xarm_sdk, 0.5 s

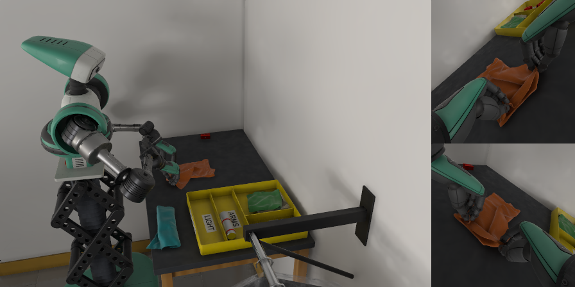R 342 4 34, -6 21 -98, 96 28 0, 0, tips 16 50 122, 22 59 126, 5 44 124, -13 48 122, -28 49 109. L 350 132 26, -5 -12 -99, -95 30 1, 0, tips 15 -41 125, 21 -54 126, 3 -49 126, -13 -47 121, -28 -49 109. Base. Camera 246 -1619 1069, 17 87 -47, 98 -20 -3
right.set_servo_cartesian([341.7, 4.0, 34.1, -179.8, -12.7, 106.3])
right.set_gripper_position(0)
right.move_thumb(16.0, 50.0, 122.3)
right.move_index(21.6, 59.2, 126.4)
right.move_middle(4.7, 44.0, 124.0)
right.move_ring(-12.6, 47.7, 121.9)
right.move_little(-28.0, 49.4, 109.3)
left.set_servo_cartesian([349.8, 131.9, 26.3, 179.5, -7.4, -107.6])
left.set_gripper_position(0)
left.move_thumb(15.4, -41.4, 124.8)
left.move_index(21.4, -54.4, 125.7)
left.move_middle(3.4, -49.3, 126.4)
left.move_ring(-12.8, -46.6, 121.2)
left.move_little(-27.8, -49.3, 108.8)
base.move(0.0, 0.0, 0.0)

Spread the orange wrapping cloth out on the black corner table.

right.set_gripper_position(311)
right.move_thumb(15.2, 21.5, 124.0)
right.move_index(20.6, 70.8, 125.0)
right.move_middle(3.7, 71.5, 124.6)
right.move_ring(-12.5, 72.0, 121.2)
right.move_little(-27.2, 74.0, 109.3)
left.set_servo_cartesian([349.6, 132.3, 26.5, 179.5, -7.4, -107.6])
left.set_gripper_position(2)
left.move_thumb(17.5, -63.7, 115.5)
left.move_index(20.2, -42.6, 120.8)
left.move_middle(4.5, -41.6, 122.6)
left.move_ring(-12.8, -46.5, 121.2)
left.move_little(-27.7, -49.3, 108.9)
base.move(0.0, 0.1, 0.0)
